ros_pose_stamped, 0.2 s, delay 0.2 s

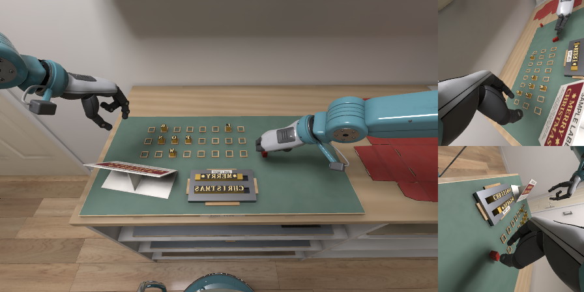R 479 -145 81, 45 -2 -89, -1 100 -3, 13, tips 15 27 125, 15 67 126, 6 44 74. L 486 254 192, 0 0 -100, -82 57 0, 18, tips 15 -24 124, 16 -70 125, 7 -44 74. Base. Head 0 52. Camera 143 0 519, 62 0 -78, 0 -100 0
right_pose: {position: {x: 0.4788, y: -0.1446, z: 0.0813}, orientation: {x: -0.011, y: 0.973, z: -0.014, w: 0.231}}
right_gripper: {position: 0.0133}
right_thumb: {thumb_x: 0.0151, thumb_y: 0.0270, thumb_z: 0.1246}
right_index: {index_x: 0.0154, index_y: 0.0667, index_z: 0.1258}
right_middle: {middle_x: 0.0065, middle_y: 0.0438, middle_z: 0.0745}
left_pose: {position: {x: 0.4858, y: 0.2542, z: 0.1916}, orientation: {x: -0.461, y: 0.887, z: 0.002, w: 0.000}}
left_gripper: {position: 0.0180}
left_thumb: {thumb_x: 0.0155, thumb_y: -0.0238, thumb_z: 0.1239}
left_index: {index_x: 0.0156, index_y: -0.0701, index_z: 0.1254}
left_middle: {middle_x: 0.0065, middle_y: -0.0435, middle_z: 0.0737}
base: {forward: 0.0000, left: 0.0000, turn_left: 0.000}
head: {pan: -0.002, tilt: 0.900}

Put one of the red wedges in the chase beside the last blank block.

right_pose: {position: {x: 0.4852, y: -0.1484, z: 0.0633}, orientation: {x: -0.048, y: 0.967, z: 0.009, w: 0.249}}
right_gripper: {position: 0.0137}
right_thumb: {thumb_x: 0.0151, thumb_y: 0.0271, thumb_z: 0.1246}
right_index: {index_x: 0.0153, index_y: 0.0670, index_z: 0.1259}
right_middle: {middle_x: 0.0064, middle_y: 0.0438, middle_z: 0.0745}
left_pose: {position: {x: 0.4858, y: 0.2541, z: 0.1919}, orientation: {x: -0.461, y: 0.887, z: 0.002, w: 0.000}}
left_gripper: {position: 0.0175}
left_thumb: {thumb_x: 0.0156, thumb_y: -0.0237, thumb_z: 0.1240}
left_index: {index_x: 0.0155, index_y: -0.0696, index_z: 0.1247}
left_middle: {middle_x: 0.0065, middle_y: -0.0433, middle_z: 0.0733}
base: {forward: 0.0000, left: 0.0001, turn_left: 0.000}
head: {pan: -0.005, tilt: 0.900}
